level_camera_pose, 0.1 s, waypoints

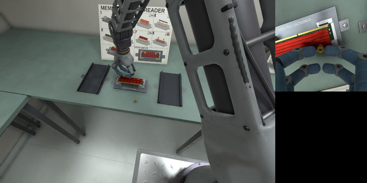R -66 507 485, 0 100 0, -90 0 44, 13, tips 18 -16 131, 18 14 131, -18 10 130, -18 -9 130. Camera 546, 0 81 59, 100 0 0
R483627371500600500410500544013t500500500i500500500m500500500r500500500

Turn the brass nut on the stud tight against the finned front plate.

R480627371499600500409499459018t500500499i500502500m500506500r500494500
